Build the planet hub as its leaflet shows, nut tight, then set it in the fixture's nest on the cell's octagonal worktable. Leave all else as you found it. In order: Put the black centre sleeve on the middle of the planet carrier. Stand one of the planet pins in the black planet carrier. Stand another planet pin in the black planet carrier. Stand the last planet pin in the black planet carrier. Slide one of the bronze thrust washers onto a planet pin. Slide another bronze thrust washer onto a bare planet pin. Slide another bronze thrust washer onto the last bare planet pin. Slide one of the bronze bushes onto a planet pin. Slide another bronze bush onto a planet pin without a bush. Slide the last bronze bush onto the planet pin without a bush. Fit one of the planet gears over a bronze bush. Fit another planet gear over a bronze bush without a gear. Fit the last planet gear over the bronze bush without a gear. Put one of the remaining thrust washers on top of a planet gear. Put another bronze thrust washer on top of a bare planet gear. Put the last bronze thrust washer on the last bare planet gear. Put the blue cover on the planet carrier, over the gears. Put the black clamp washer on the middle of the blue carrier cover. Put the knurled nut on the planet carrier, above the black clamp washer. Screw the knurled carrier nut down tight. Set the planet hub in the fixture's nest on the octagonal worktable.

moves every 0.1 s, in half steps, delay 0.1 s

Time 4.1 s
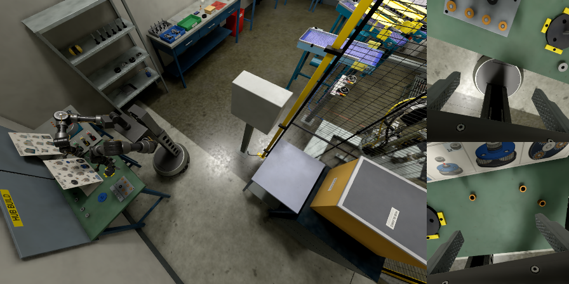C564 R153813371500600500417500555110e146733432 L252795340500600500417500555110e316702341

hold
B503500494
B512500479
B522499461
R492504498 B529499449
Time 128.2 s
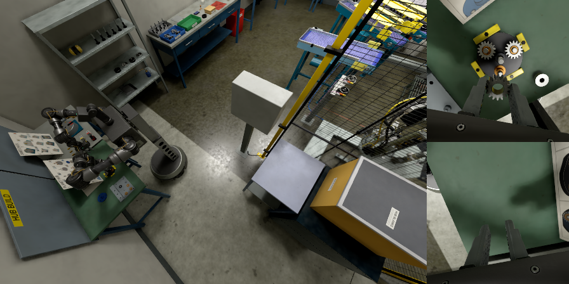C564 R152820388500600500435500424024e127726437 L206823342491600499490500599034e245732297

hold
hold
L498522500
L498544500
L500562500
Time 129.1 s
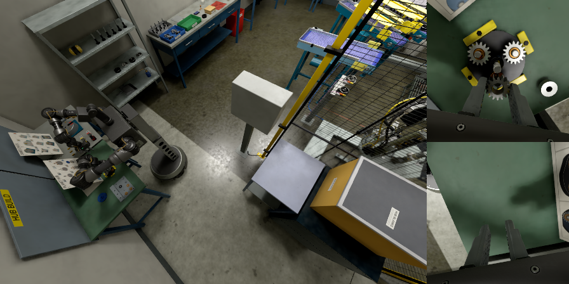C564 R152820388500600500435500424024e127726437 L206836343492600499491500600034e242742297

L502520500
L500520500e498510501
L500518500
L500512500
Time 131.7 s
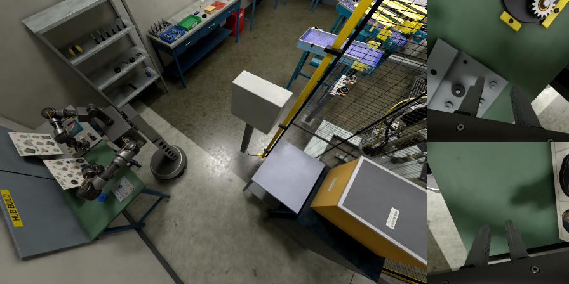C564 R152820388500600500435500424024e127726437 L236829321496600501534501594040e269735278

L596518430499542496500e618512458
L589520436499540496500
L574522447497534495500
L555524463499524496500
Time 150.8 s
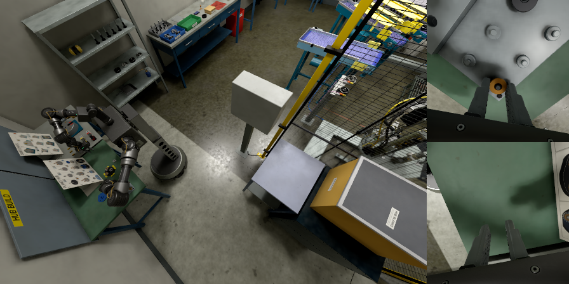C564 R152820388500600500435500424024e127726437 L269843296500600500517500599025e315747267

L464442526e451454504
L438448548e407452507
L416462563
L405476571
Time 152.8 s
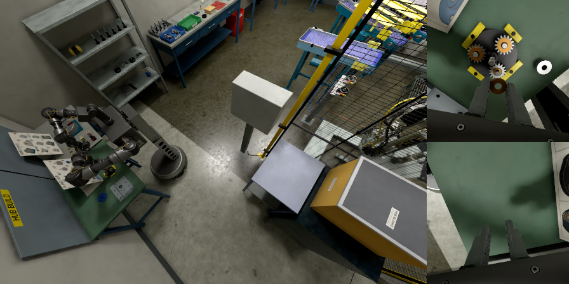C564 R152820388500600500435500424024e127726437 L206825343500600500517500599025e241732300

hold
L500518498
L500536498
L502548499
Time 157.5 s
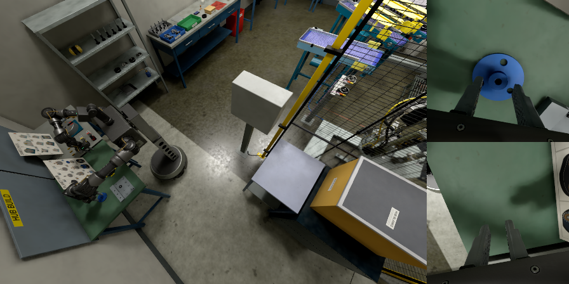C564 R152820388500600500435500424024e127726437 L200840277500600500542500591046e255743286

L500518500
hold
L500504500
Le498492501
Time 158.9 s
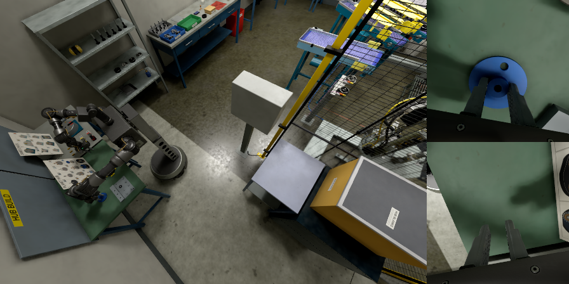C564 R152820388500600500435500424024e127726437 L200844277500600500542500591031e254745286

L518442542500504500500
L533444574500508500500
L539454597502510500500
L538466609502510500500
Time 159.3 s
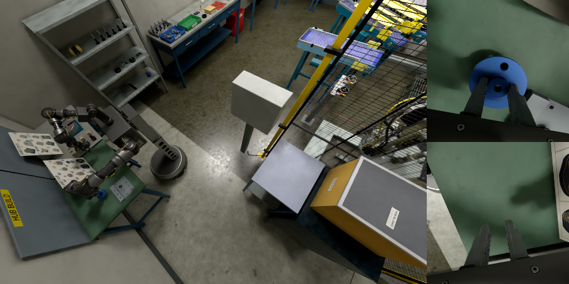C564 R152820388500600500435500424024e127726437 L204834287500600499545501589031e258738284

L527472612502510499500e498470508
L516474616500512498500
L499474617500512498500
L488474619500512498500
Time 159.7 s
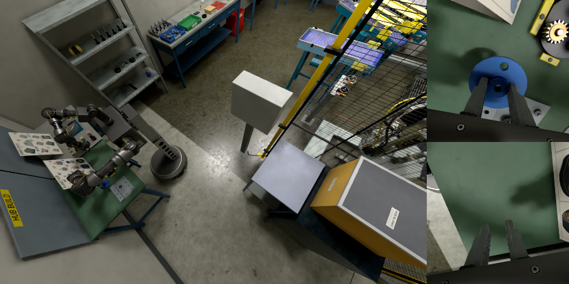C564 R152820388500600500435500424024e127726437 L209829308500600499551501586031e259732285

L474474617502510500500
L468476609502510500500
L464478598500510500500
L465482580500508500500e448484557
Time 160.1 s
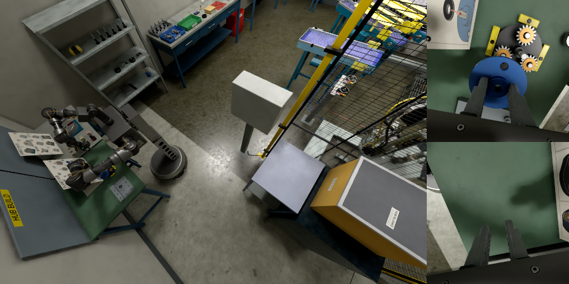C564 R152820388500600500435500424024e127726437 L204824330500600500557500582031e249729293

L473486557500506500500
L483492535
L494496517
hold
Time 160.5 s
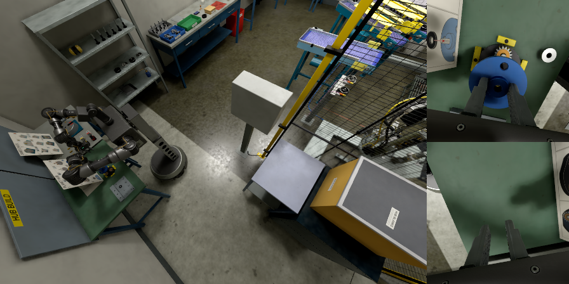C564 R152820388500600500435500424024e127726437 L199822340500600500560500580031e240727303

hold
hold
hold
L500514500
L500528498
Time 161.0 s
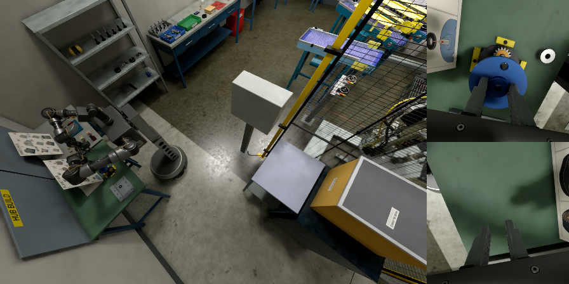C564 R152820388500600500435500424024e127726437 L199822340500600500560500580031e240727303

L500530498
L500522498
L500518500
L500522502
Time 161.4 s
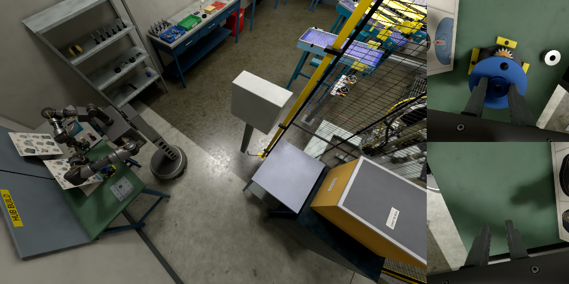C564 R152820388500600500435500424024e127726437 L199827340500600500560500580031e239731303

L500528500
L500532500
L500526500
L500518500
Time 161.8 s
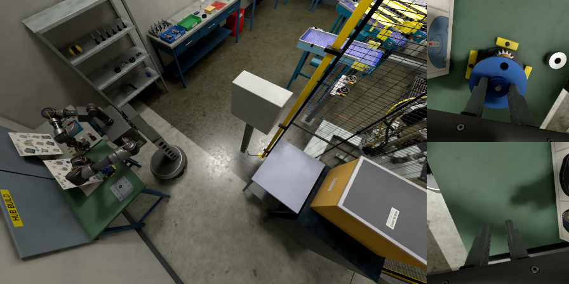C564 R152820388500600500435500424024e127726437 L199832340500600500560500580031e238735303

L500512500
L502512500
hold
hold
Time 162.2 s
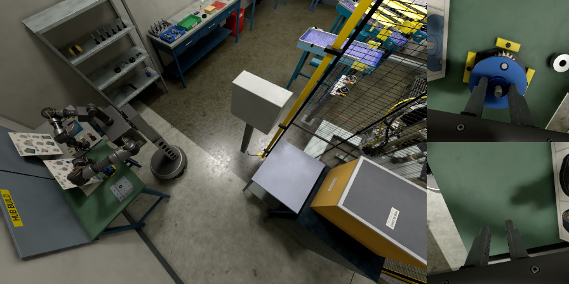C564 R152820388500600500435500424024e127726437 L199835340500600500560500580031e238738303

hold
L500502500500500500510
L500502500500500500509
hold
hold
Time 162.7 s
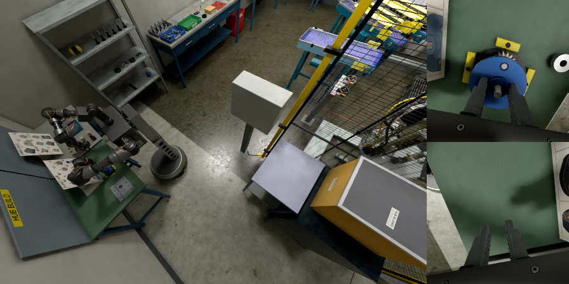C564 R152820388500600500435500424024e127726437 L199836340500600500560500580038e238738303

L500488500
L500468500
L511452488
L532448471e537454470
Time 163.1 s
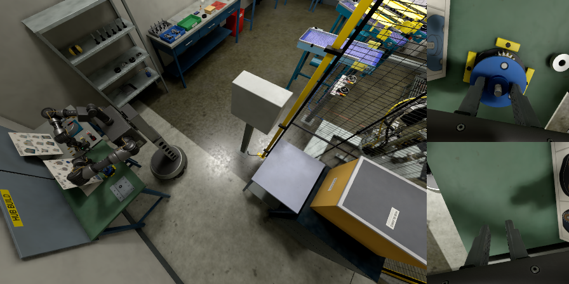C564 R152820388500600500435500424024e127726437 L198834340500600500560500580040e238736303

L556464450500502500504e554462452
L572488436e568480437
L580508428502504499500e575498433
L581516424
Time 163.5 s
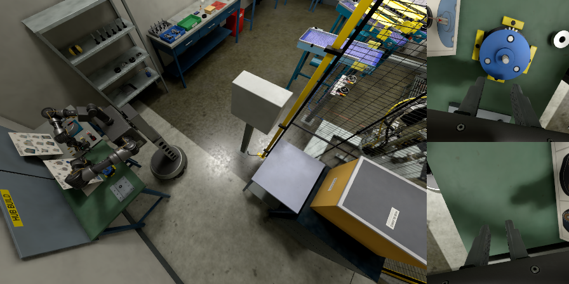C564 R152820388500600500435500424024e127726437 L207826332499600500560501580042e247730295

L581516424500504500500
L583516426
L583518426500504500500
L583518426e593508452
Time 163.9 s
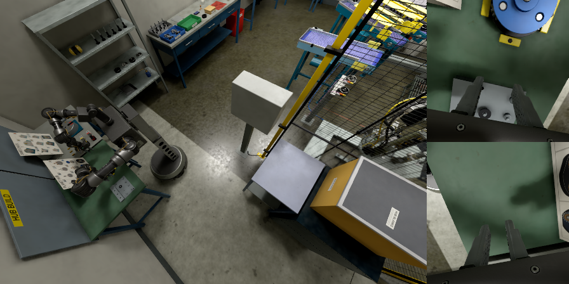C564 R152820388500600500435500424024e127726437 L223830318499600500562500578044e264731282

L575522433500504498500
L564524442
L545526460
L525524475498500500500
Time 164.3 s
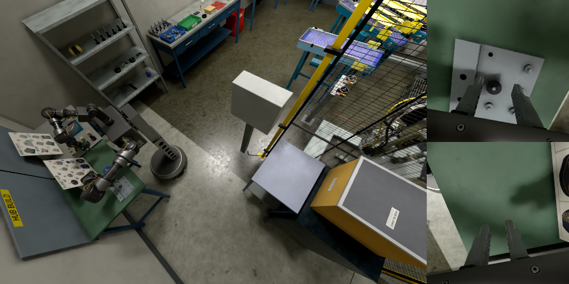C564 R152820388500600500435500424024e127726437 L238834305500600501564500577044e281734273

L511518490
hold
hold
hold
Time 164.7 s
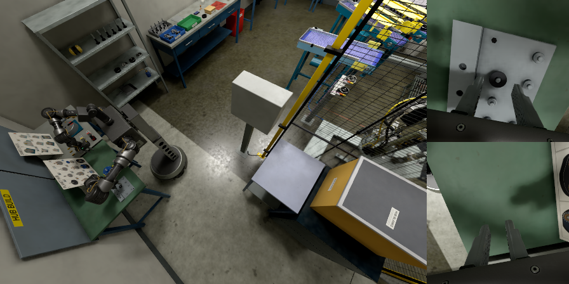C564 R152820388500600500435500424024e127726437 L241837301500600500564500577044e284737272

L500514500
L500528500
L500532500
L500524498
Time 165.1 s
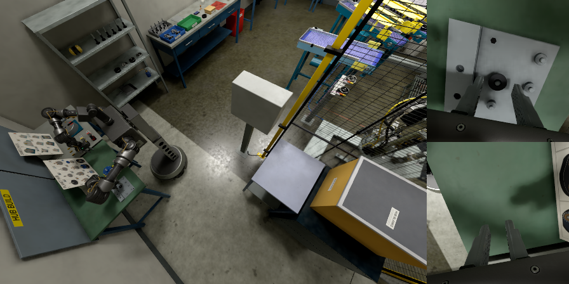C564 R152820388500600500435500424024e127726437 L241841301500600500564500577044e284739272

hold
L502504500
hold
L500500502500500500473
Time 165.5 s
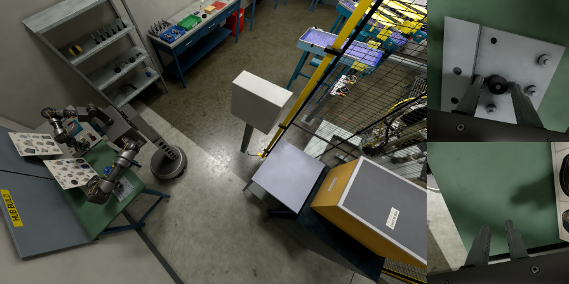C564 R152820388500600500435500424024e127726437 L241843301500600500564500577044e283741272

hold
hold
hold
hold
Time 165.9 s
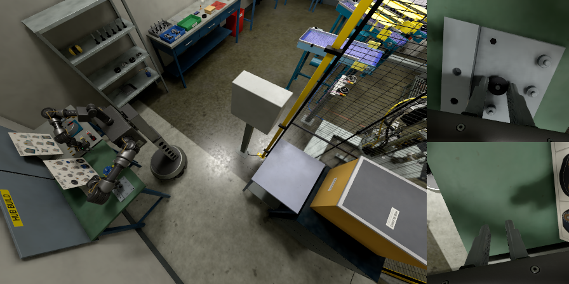C564 R152820388500600500435500424024e127726437 L241843301500600500564500577029e283741272

hold
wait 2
L498476501
L489452510e494458507
L465434530
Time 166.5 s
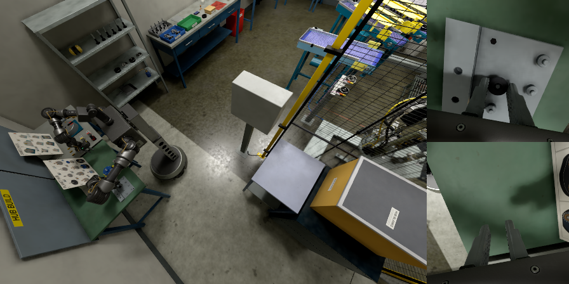C564 R152820388500600500435500424024e127726437 L241841301500600500564500577028e283740272

L440436555
L421444573
L414458579
L411464582e402474560
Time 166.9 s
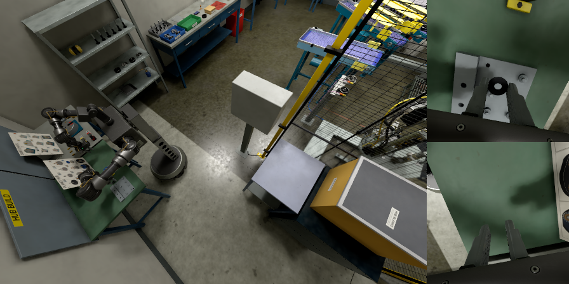C564 R152820388500600500435500424024e127726437 L229829312500600500564500577028e273731277

L411468582e405474566
L411466582e412476568
L411466580e417480574
L419470574e431484567
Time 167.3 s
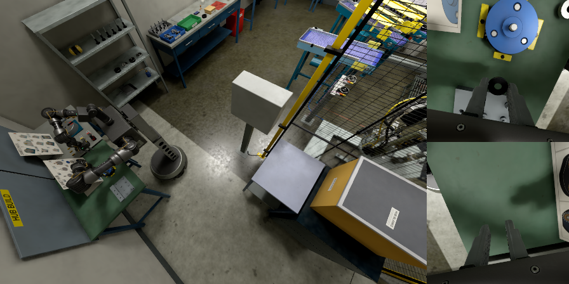C564 R152820388500600500435500424024e127726437 L212823328501600500564500577028e254726289

L432474565e443486562
L451482545
L470488527
L486494513
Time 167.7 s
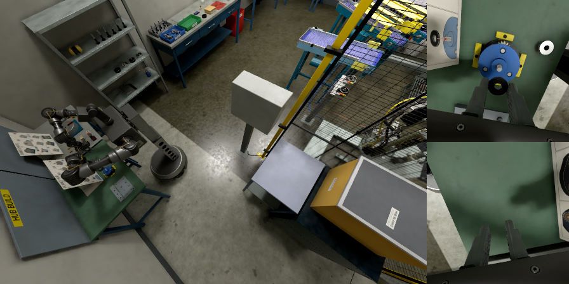C564 R152820388500600500435500424024e127726437 L200818339501600500564500577028e242724302

hold
hold
hold
L500520500
L500542500
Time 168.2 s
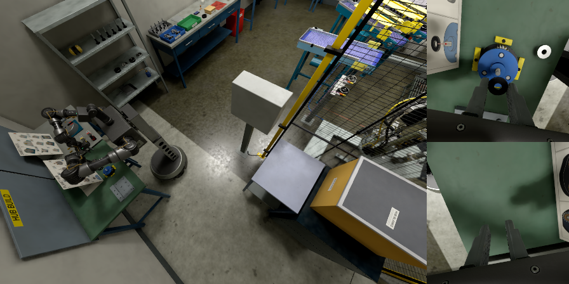C564 R152820388500600500435500424024e127726437 L199818340500600500564500577028e241724303

L500556500
L500552500
L500538500
L500524500
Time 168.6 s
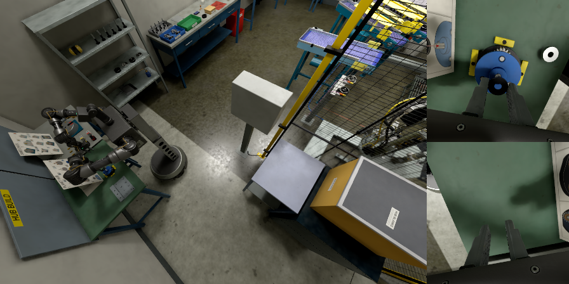C564 R152820388500600500435500424024e127726437 L199826340501600500564500577028e239730303

L502520500
L502522500
L500522500
L500520500
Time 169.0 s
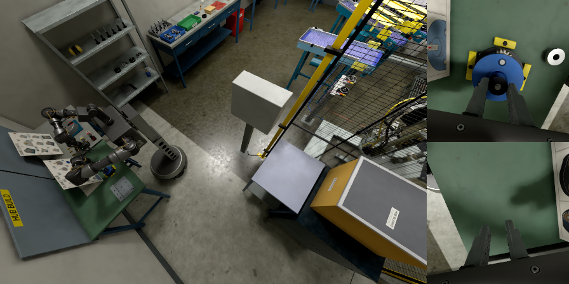C564 R152820388500600500435500424024e127726437 L199831340500600500564500577028e238734303

L500512500
hold
hold
L500502500500500500510
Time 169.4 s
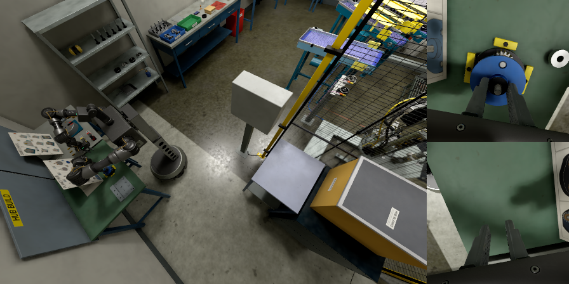C564 R152820388500600500435500424024e127726437 L199834340500600500564500577028e238736303

hold
hold
hold
R511502497500500500522 L500486500
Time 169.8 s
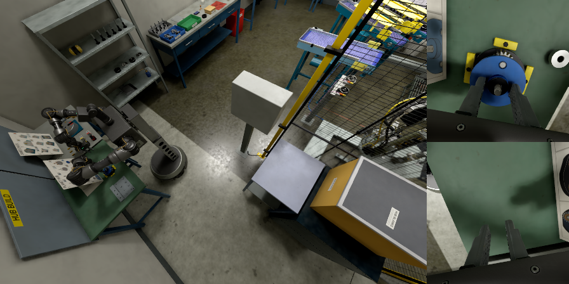C564 R152820388500600500435500424024e127726437 L199834340500600500564500577038e238736303

R530506489 L502464500e506468501
R555514479 L518450486e522456485
R578520468 L550450465e548454459
R597524461 L578462446e570466435
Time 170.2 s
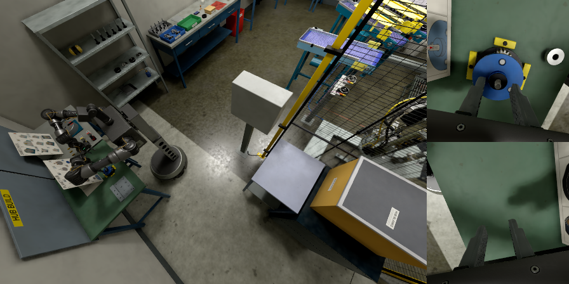C564 R157822386500600500435500424041e127726432 L199829340500600500564500577038e239731302

R604526457 L594476433e582476428
R606526457 L598488432e589484428
R603526460 L598492432e594488431
R603528460500498500500 L597494434e599492435
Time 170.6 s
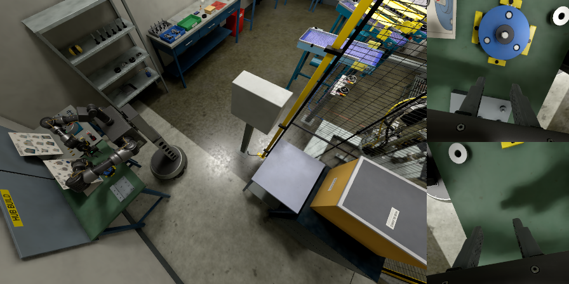C564 R176827378500600500435500424046e134729411 L216823328500600500564500577038e254726290

R603530460 L599494435e604492442
R592530462 L599494435e609492447
R578532468 L598492432e615494453
R557530479 L591492437e613496461
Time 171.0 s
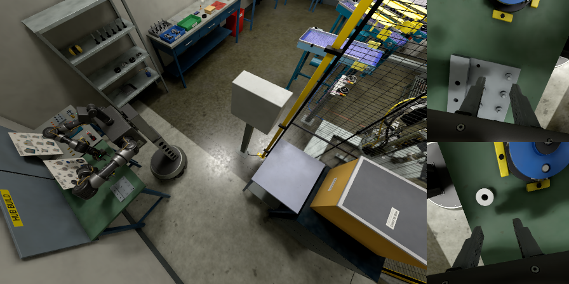C564 R195832371499600500436500423046e146734391 L235822315500600500564500577038e274725278

R534528490 L580494446e603498471
R514518495 L562494460
L542496472
L523498483
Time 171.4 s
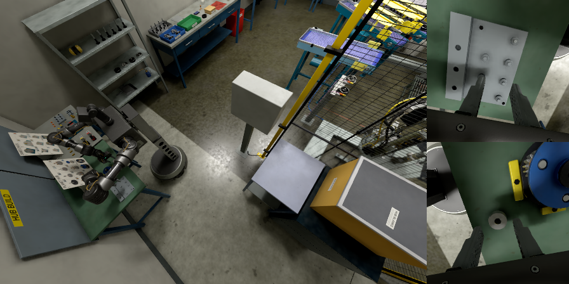C564 R204837368500600500436500423046e153739383 L251821305500600500564500577038e294724272

hold
hold
hold
R500520502
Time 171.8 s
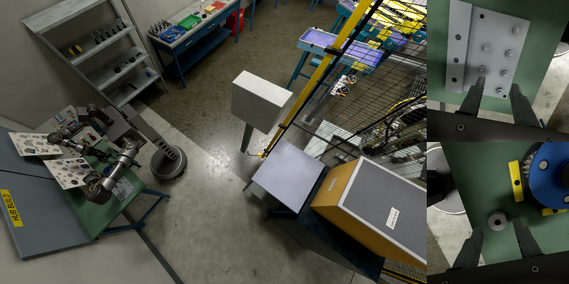C564 R203838368500600500436500423046e153739383 L254821302500600500564500577038e298725271

R500536502
R500542502
R500532498
R500520500
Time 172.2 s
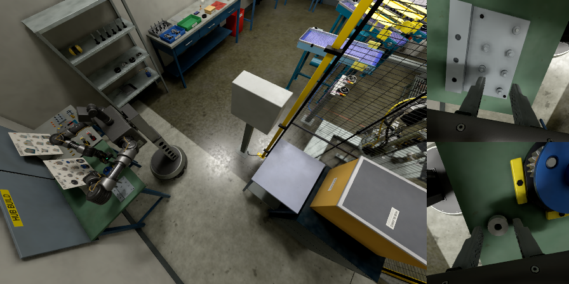C564 R203843368500600500436500423046e153744383 L254821303500600500564500577038e298725271

hold
hold
R500500500500500500473
hold
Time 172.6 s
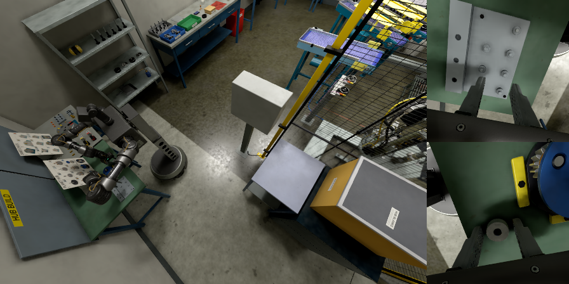C564 R203845368500600500436500423046e153747382 L254821303500600500564500577038e298725271

hold
hold
hold
hold
R501476496
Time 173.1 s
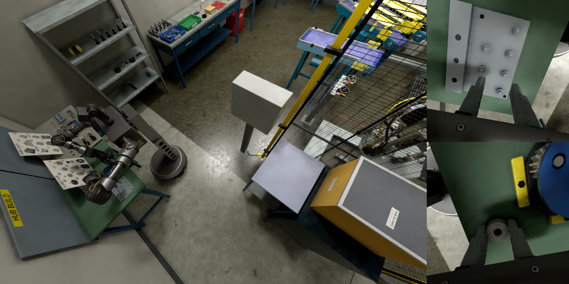C564 R203845368500600500436500423031e153747382 L253821303500600500564500577038e298725271

R499452487
R493428463
R489418439
R484416417e516426500
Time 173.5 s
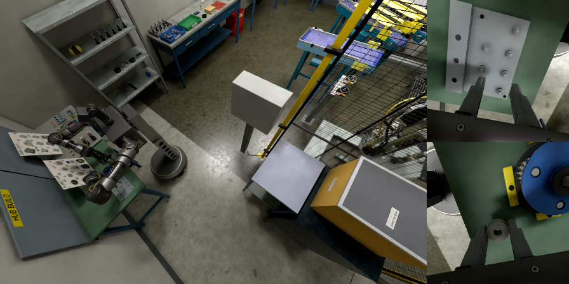C564 R203836363500600500436500423031e153740383 L253821303500600500564500577038e298725271

R484424409e522436495
R486436412e525448492
R488446425
R491462446
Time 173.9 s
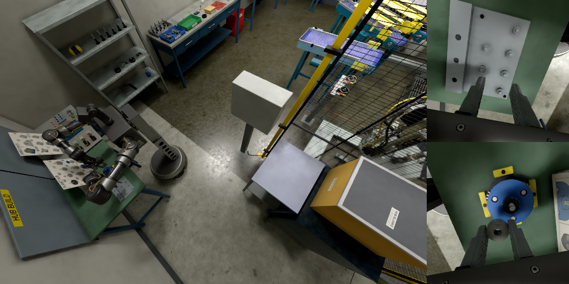C564 R200822346500600501436500423031e157728382 L253821302500600500564500577038e298725271

R492474465
R498488485
R499496496498500500500
R500500500
